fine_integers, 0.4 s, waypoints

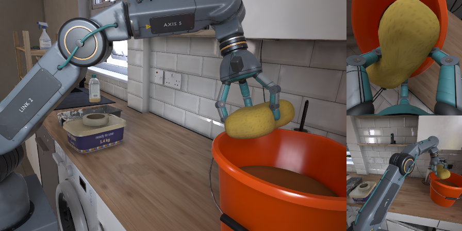R 535 -425 311, 7 -40 -91, -6 91 -40, 86, tips 0 -53 147, 44 26 147, -43 26 147. Camera 71 -705 461, 61 73 -29, 78 -63 5
53460,-42488,31062,-1140,30196,-6341,8644,0,-5286,14682,4365,2573,14669,-4308,2563,14697

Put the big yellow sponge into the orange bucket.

53625,-48189,23289,-416,30316,-4908,7137,0,-5051,14679,4151,2449,14667,-4152,2372,14697
